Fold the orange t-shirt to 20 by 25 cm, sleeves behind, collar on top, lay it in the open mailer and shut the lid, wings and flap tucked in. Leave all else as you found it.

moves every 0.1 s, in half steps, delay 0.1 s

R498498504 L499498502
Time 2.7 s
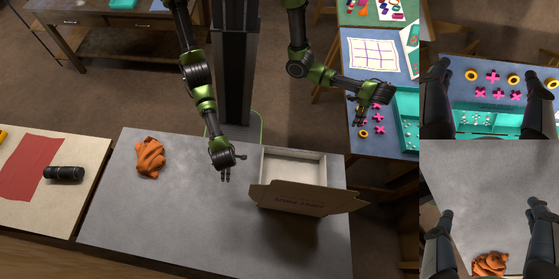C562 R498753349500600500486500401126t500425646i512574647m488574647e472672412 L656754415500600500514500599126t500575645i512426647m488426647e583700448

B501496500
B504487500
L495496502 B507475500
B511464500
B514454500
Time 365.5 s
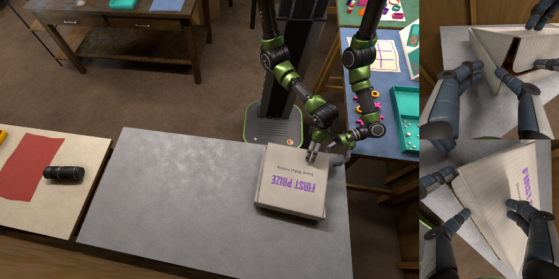C562 R595755358486583446451447431063t500459646i512537647m488539646e555694453 L620766355440529425422499562020t500519646i512483647m488482646e649702455

R498508495508500497500
R498508495
Lt500499499
R500504496
hold
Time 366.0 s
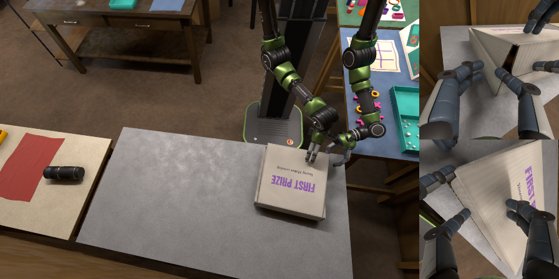C562 R595756358486585449450450429062t500458646i512537647m488539646e555693451 L620766355440529425422499562020t500519645i512483647m488482646e649702455

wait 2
R499502497499500497500t500504500m500497500
R498500499496500498500t500501500m500499500
R498500499494500499500t500501500m500499500
R499498497493500501500t500501500m500499500 Lt500499500
R499498497493500501500t500501500m500499500
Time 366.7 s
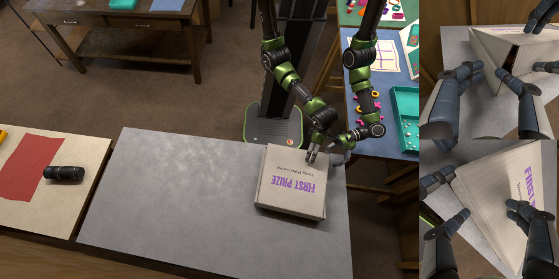C562 R595756358487584448450449430063t500458646i512537647m488539646e555693451 L620766354440529425422499562020t500519645i512483647m488482646e649702455

R498498495m500500501
R499498493496500500500m500501500 Lt500498501
Rt500503500m500501500
R497500492
R498502490500500500500t500504500 Lt500499500
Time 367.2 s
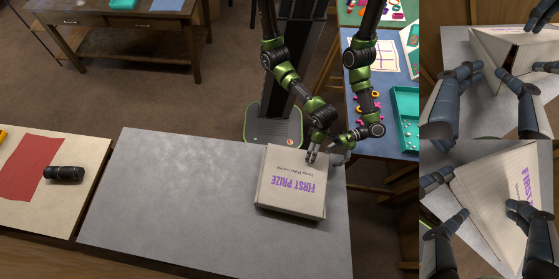C562 R595756358486583446451447431065t500456645i512537647m488539647e555694452 L620766355440529425422499562020t500519646i512483647m488482646e649702455

R498502490503500499500m500499500
R498504490508500497500t500505500
R497504492511502496500
R497506492512502497500t500505500
R497508492512502497500t500506500
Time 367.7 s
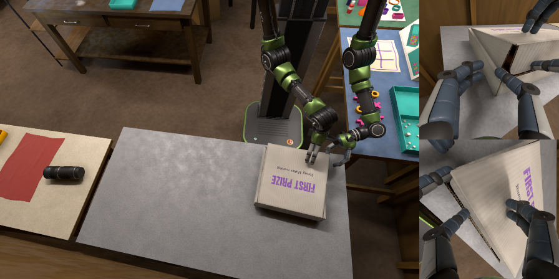C562 R595757357487585449450450429064t500457645i512537647m488539646e555692450 L620766355440529425422499562019t500519646i512483647m488482646e649702455

R497508492512500497500t500504500i500499500
R499508493513500495500t500506500i500497500m500495500 Lt500500499
R499508493513500495500t500507499i500495499m500494500
R499506493513500495500
R498506495513500495500
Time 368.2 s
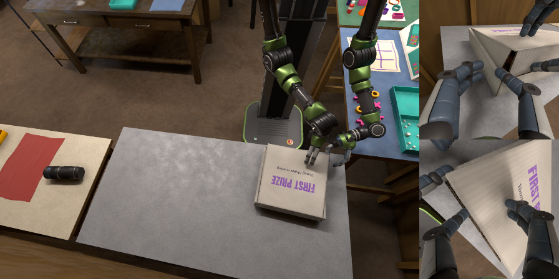C562 R595758356488589457449457425065t500456645i512535646m488541646e556690445 L620766354440529425422499562020t500519645i512483647m488482646e649702455

R499504497511500496500t500507500i500498500
R499504497
Lt500500501
R499502497503500497500
R499502497
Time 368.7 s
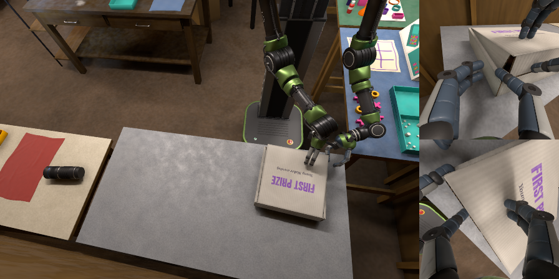C562 R594759356489592462449462423064t500455645i512534646m488540646e557688442 L620766354440529425422499562020t500519645i512483647m488482646e649702455

hold
hold
R501504498i500499500
R502504501t500504500i500503501m500499501
R502506501503500497500t500501500i500507501m500502501 L498508504
R503506503t500499500i500510500m500504500 L498504504
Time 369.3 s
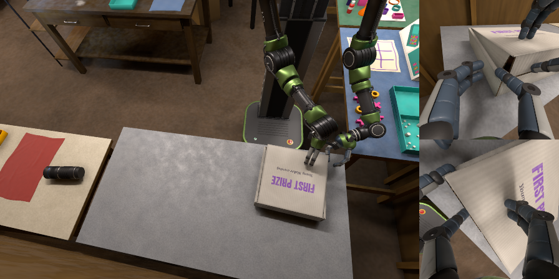C562 R595759357490592463449463423065t500456645i512535647m488541646e557687441 L620766354440529425422499562020t500519646i512483647m488482646e649702455

R503506503505500498500t500497500i500509500m500505500 L501496503
R502508505505500498500t500497500m500504500 L503488503
R503508508506500496500t500496500i500504500m500504501 L507480503
R502508510t500496500i500504500m500505501 L511474505
R502508510506500496500i500504500 L515472507
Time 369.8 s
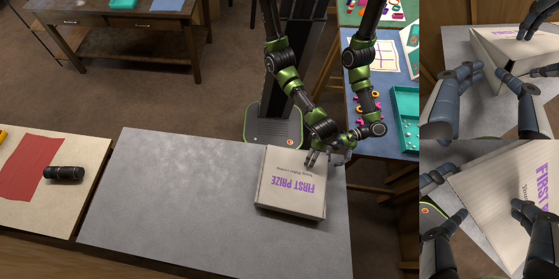C562 R595760357491593465448466422078t500452645i512546647m488549646e557687441 L621764354441531425422500562020t500520646i512483647m488482646e648703457

R502510510t500496500i500505500m500504500 L516472507
R500514509505500498500 L517472506
R500516509505500498500 L519474506
R501516507505500498500 L520476509
R499514506505500498500m500498501 L519476511
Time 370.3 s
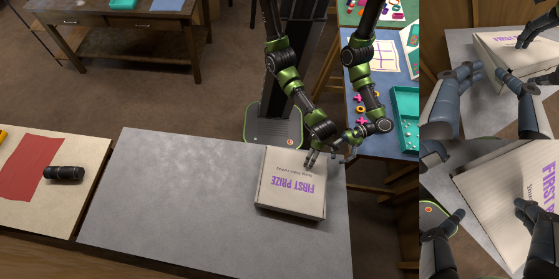C562 R596762358492594468448469421088t500448646i512551647m488555646e557686440 L625759356441531425422500562020t500519646i512483647m488482646e648704460

R499514506505500498500m500497501 L520476514
R498514504505500498500m500496501 L521478516
R498514504505500498500m500495501 L521480516
R498512504505500498500m500494501 L521480516
R498512504505500498500m500494500 L522480514
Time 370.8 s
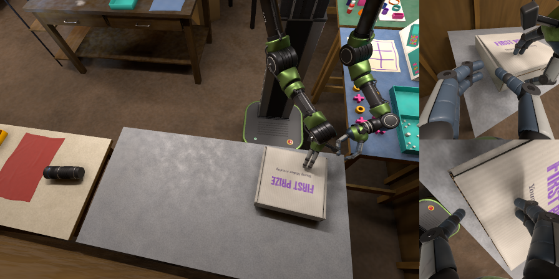C562 R596765359492595471448472420088t500448646i512551647m488555647e558684438 L630754358441531425422500562020t500519646i512483647m488482646e648704463

R498510504505500498500m500493500 L519480515
R499508502 L520482514
R498508504503500497500m500494500 L518482513
R498508504 L513486510
R497508503 L509490509
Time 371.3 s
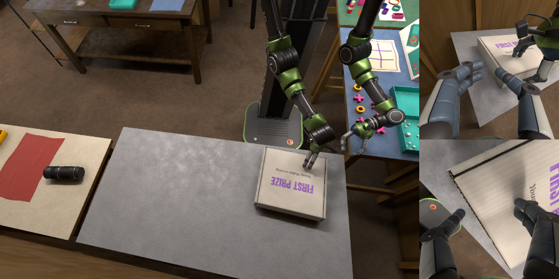C562 R596767359493596474448474419086t500448646i512551647m488552646e559682435 L634751361441531425422500562020t500519646i512483647m488482646e648704466

R497506501503500499500
Rm500495501
R499502502 L499498502
L499498502
hold
hold
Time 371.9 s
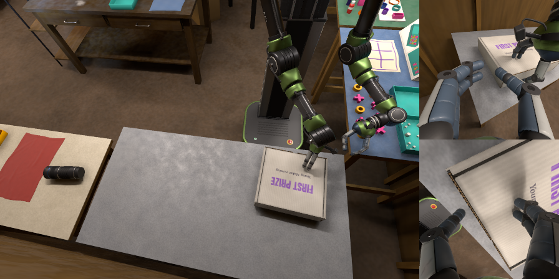C562 R596768359493596475447475419086t500448646i512551647m488550646e559681434 L635750361441531425422500562020t500519646i512483647m488482646e648704466

R498498504 L499496502t500502499i500497500m500498500
R498492504t500499500i500501500m500498501 L500494504498500499500t500503499i500496500m500496500
R498484504 L501490507496500500500t500506500i500494500m500494500
R498474504t500498500i500502500m500499501 L505488509t500504500i500496500m500496500
R498464504m500503500 L506484511493500501500t500508500i500491500m500492500
R498462505t500498500i500503500m500505500 L506480511493500501500t500504500i500496500m500496500
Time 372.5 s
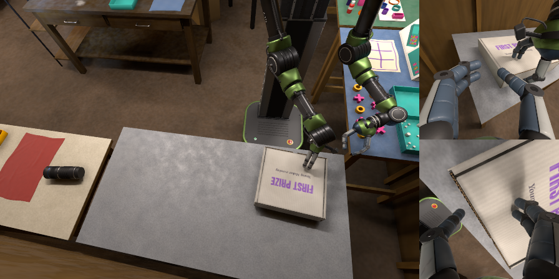C562 R597766359493597475447475419086t500447646i512552647m488549647e558682435 L635749362441530425422501562030t500524645i512477647m488477646e647704467

R496464509496500500500t500498500i500502500m500505499 L506480511493500501500t500509500i500491500m500491500
R493468515493500501500t500497500i500503500m500505499 L506482511493500501500t500504500i500496500m500496500
R492470518488500501500 L504484511493500501500t500508500i500492500m500492500
R491472520488500503500t500497500i500503500m500503500 L504484511493500501500t500503500i500496500m500496500
R488472521485500504500 L504484511493500501500t500507500i500492500m500492500
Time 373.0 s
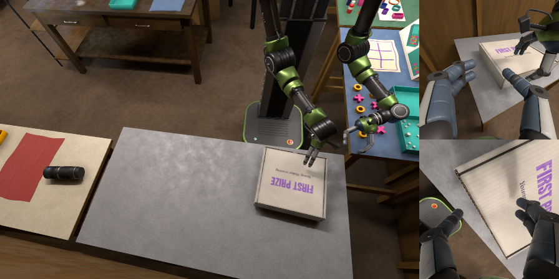C562 R596759361493596472447473419095t500444646i512555647m488555647e556687441 L637745364441525424422503562048t500533645i512468647m488468647e647705469

R488472521485500504500t500497500i500503500m500503500 L506484511493500501500t500504500i500496500m500496500
R488474521485500504500 L506484511493500501500t500508500i500493500m500493500
R489474519488500503500t500497500i500503500m500503500 L504484511493500501500t500504500i500496500m500496500
R491474520488500503500 L504484511493500501500t500507500i500493500m500493500
R489474519486500502500t500497500i500503500m500503500 L504486511493500501500t500503500i500496500m500496500
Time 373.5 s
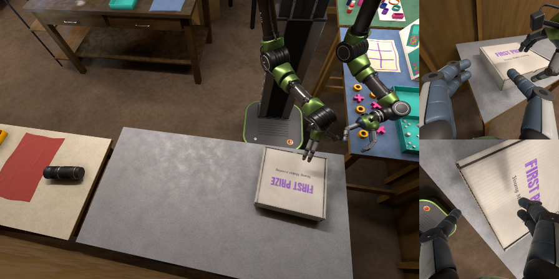C562 R594754364491592462448463423102t500440646i512559647m488559647e554693450 L638742365440521423422505562065t500542645i512460647m488460647e646705471

R488474521485500504500 L504486511493500501500t500507500i500493500m500493500
R490474522485500504500t500497500i500503500m500503500 L504484511493500501500t500504500i500496500m500496500
R487474523485500504500 L504484511494500499500t500507500i500493500m500493500
R486474522486500502500t500497500i500503500m500503500 L503484512494500499500t500504500i500496500m500496500
R482476525488500503500 L503486512494500499500t500506500i500493500m500493500
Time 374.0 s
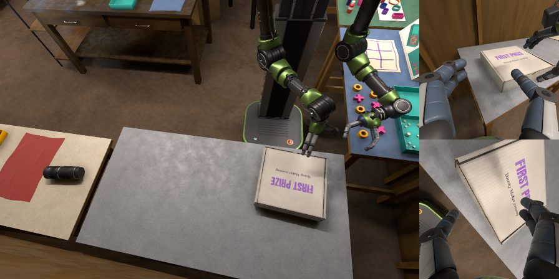C562 R592748368488588453450454427110t500436646i512563647m488563647e551697458 L640739367440517422421508561081t500550646i512452647m488452647e645705472

R480476524488500503500t500498500i500503500m500503500 L504484511493500501500i500496500m500496500
R479476526487500505500 L504484511493500501500t500506500i500494500m500494500
R479476526485500504500t500498500i500502500m500502500 L504484511493500501500
R479476526485500504500t500498500 L504486511t500505500i500494500m500494500
R479476526486502502500t500497500i500502500m500502500 L503484512495500502500t500504500
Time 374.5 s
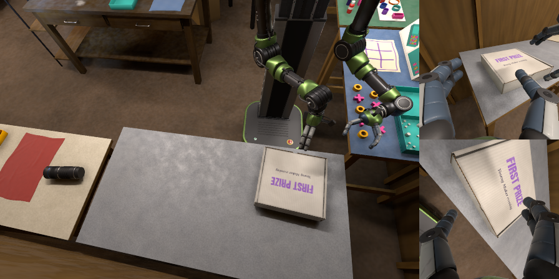C562 R588743372486583445451446431117t500433646i512566647m488567647e548701467 L641736369440513421421510561097t500557646i512444647m488444647e645705474

R479478528486502502500 L501484512495500502500t500505500i500495500m500495500
R478476525486500502500t500498500i500503500m500502500 L501484512493500501500t500505500i500496500m500496500
R478478525485500504500 L504486511t500505500i500495500m500495500
R479476526485500504500t500498500i500502500m500502500 L504486511494500499500t500504500i500495500m500495500
R479476526487500505500m500502500 L504486511494500499500t500505500i500495500m500495500
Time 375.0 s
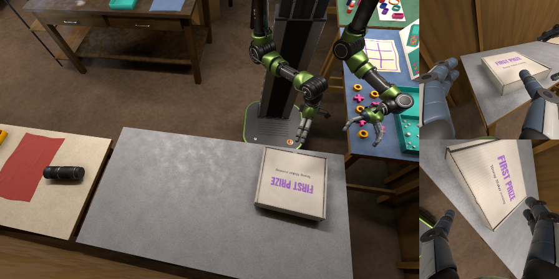C562 R584739377484576437452439437124t500429645i512570647m488569647e544703475 L642733371440510420421512561111t500565646i512437647m488437647e644705475

R479476526487500505500t500498500i500502500m500503500 L504484511493500501500t500504500i500496500m500496500
R479478526488500503500 L504484511t500504500i500496500m500496500
R478478525486500502500t500498500i500502500m500502500 L504484511495500502500t500504500i500496500m500496500
R480480524486500502500 L502486510496500500500t500504500i500496500m500496500
R481480522488500503500i500501500 L502488510496500500500t500503500i500497500m500497500
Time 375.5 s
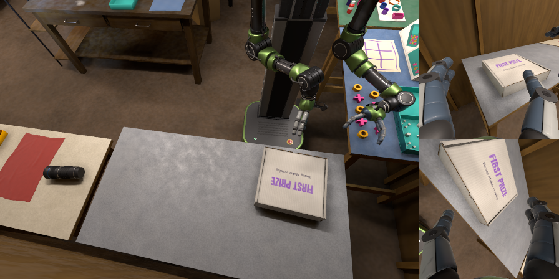C562 R580734382482570431454432443126t500426645i512573647m488573646e539704483 L643731373440506420421514560126t500572646i512429647m488429647e643705476

R485484518490500502500t500499500 L502490510496500500500t500502500
R489488515493500501500 L501492507
L500494504
hold
hold
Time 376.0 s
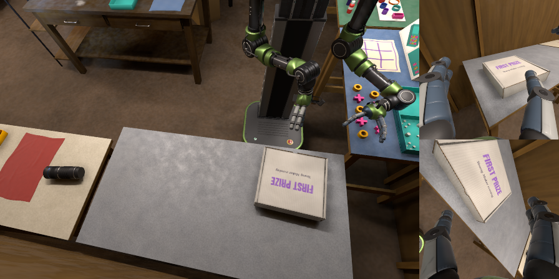C562 R578731385482565426455428448126t500425645i512574647m488574646e536705488 L643729374440504420421515560126t500575645i512426647m488426647e642705477

hold
hold
hold
R498498504
R498498505
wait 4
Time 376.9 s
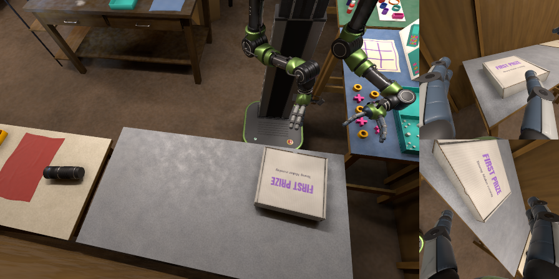C562 R577731385482564426455427448126t500424645i512574647m488574646e536705489 L643729374440504420421515560126t500575645i512426647m488426647e642705477

hold
hold
hold
hold
hold
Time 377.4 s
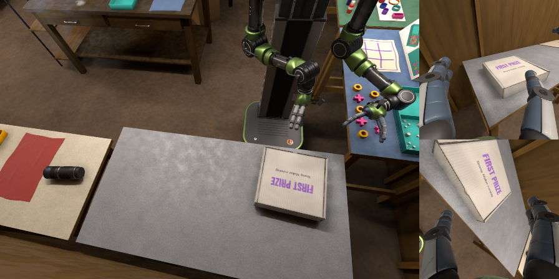C562 R577731385482564426455427448126t500424645i512574647m488574646e536705489 L643729374440504420421515560126t500575645i512426647m488426647e642705477

hold
hold
hold
hold
hold
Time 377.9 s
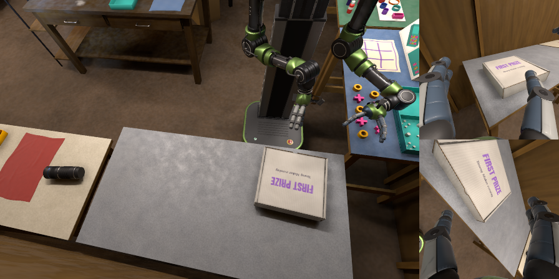C562 R577731385481564426455427448126t500424645i512574647m488574646e536705489 L643729374440504420421515560126t500575645i512426647m488426647e642705477

done
